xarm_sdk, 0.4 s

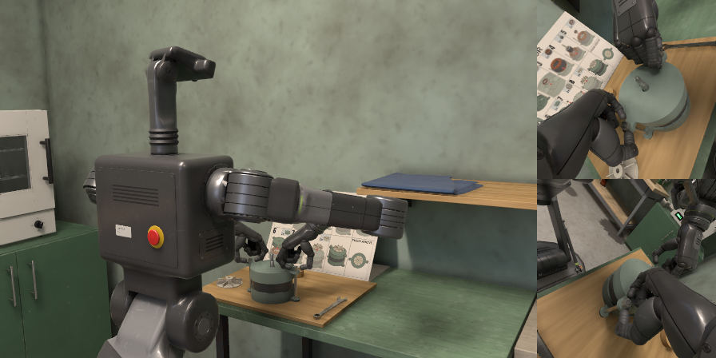R 413 -86 103, 0 0 -100, -40 91 0, 12, tips 17 28 106, 17 66 108, 7 43 74, -10 40 66, -21 39 60. L 405 72 103, 0 0 -100, -83 56 1, 12, tips 17 -28 106, 17 -66 108, 6 -43 74, -10 -40 66, -21 -40 59. Base. Camera -832 -853 595, 82 56 -15, 56 -83 -2
right.set_servo_cartesian([413.0, -85.5, 103.2, -179.8, 0.1, -156.2])
right.set_gripper_position(107)
right.move_thumb(17.3, 27.8, 106.4)
right.move_index(17.3, 66.3, 107.5)
right.move_middle(6.6, 43.4, 74.2)
right.move_ring(-9.9, 40.2, 66.3)
right.move_little(-21.3, 38.6, 59.9)
left.set_servo_cartesian([405.2, 72.0, 103.2, 179.6, 0.1, -124.1])
left.set_gripper_position(108)
left.move_thumb(17.4, -27.7, 106.2)
left.move_index(17.4, -66.3, 107.8)
left.move_middle(6.3, -43.4, 74.1)
left.move_ring(-9.8, -40.3, 66.1)
left.move_little(-21.0, -39.5, 59.0)
base.move(0.0, 0.0, 0.0)

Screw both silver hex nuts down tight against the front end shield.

right.set_servo_cartesian([411.3, -83.7, 103.4, -180.0, 0.3, -129.1])
right.set_gripper_position(106)
right.move_thumb(17.3, 27.7, 106.4)
right.move_index(17.0, 65.8, 108.1)
right.move_middle(6.6, 43.5, 74.3)
right.move_ring(-9.9, 40.3, 66.3)
right.move_little(-21.1, 38.6, 59.9)
left.set_servo_cartesian([405.5, 73.4, 104.1, 179.8, -0.1, -96.9])
left.set_gripper_position(111)
left.move_thumb(17.5, -27.7, 106.2)
left.move_index(17.3, -65.6, 107.8)
left.move_middle(6.3, -43.5, 74.3)
left.move_little(-21.5, -39.5, 58.4)
base.move(-0.1, -0.1, 0.0)
